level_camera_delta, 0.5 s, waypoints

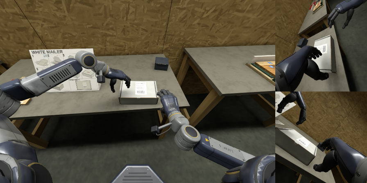R 126 461 338, -9 76 65, -12 -65 75, 70, tips 15 4 124, 21 89 125, 4 90 125, -12 90 122, -27 91 108. L -96 428 411, 2 100 0, -90 2 -44, 71, tips 15 -4 124, 21 -90 125, 4 -90 125, -12 -89 122, -27 -91 109. Base. Head 0 48. Camera 590, 0 74 67, 100 0 0

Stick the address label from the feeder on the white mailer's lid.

R574458520488478499499t500500500i500500500m500499499r500499500l500500500 L387488462512484479499t500500500i500500500m500500500r500500500l500500500 B500500500
